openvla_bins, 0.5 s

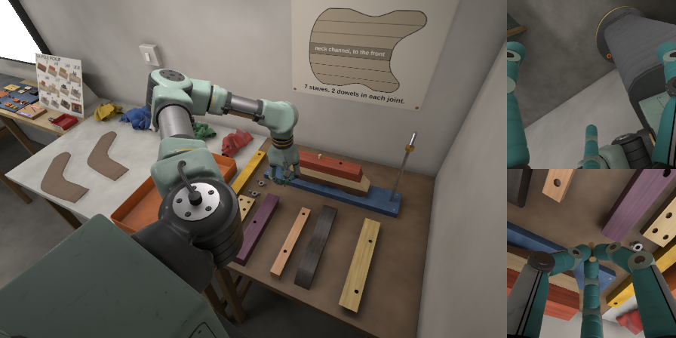R 98 33 888, 11 71 70, -88 -26 40, 4, tips 0 -10 146, 9 6 146, -9 5 146. L -542 170 277, 11 71 70, 59 -61 52, 142, tips 0 82 147, 71 -41 147, -71 -41 147. Base. Camera 787, -11 -71 -70

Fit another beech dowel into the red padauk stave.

211 85 125 128 128 128 0 128 128 128 128 128 128 128 128 128 128 128 128 128 128 128 255 128 128 128 128 128 128 128 128 128 128 128 128
